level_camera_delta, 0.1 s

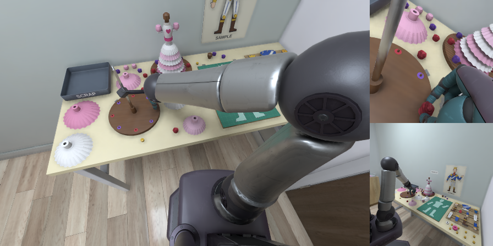R -126 508 400, -9 100 -2, -17 0 99, 8, tips 15 31 124, 15 62 125, 6 45 63, -10 43 56, -22 42 51. Base. Camera 546, 0 86 52, 100 0 0

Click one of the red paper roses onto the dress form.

R500510500500500500492t501514495i502485495m500500500r500500500l501499500 B500500500
